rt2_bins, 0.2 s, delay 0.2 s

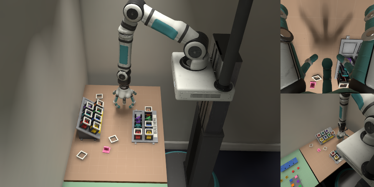R 431 -91 923, -1 0 -100, -61 79 0, 101, tips 0 -119 127, 111 -36 129, 22 30 147, 12 -17 93, -35 -11 147. Base. Camera 361 1299 2219, -1 -76 -65, -100 0 3

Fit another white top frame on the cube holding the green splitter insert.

0 162 98 124 128 128 132 92 128 128 128 128 128 128 128 128 128 128 128 128 128 128 128 128 128 128
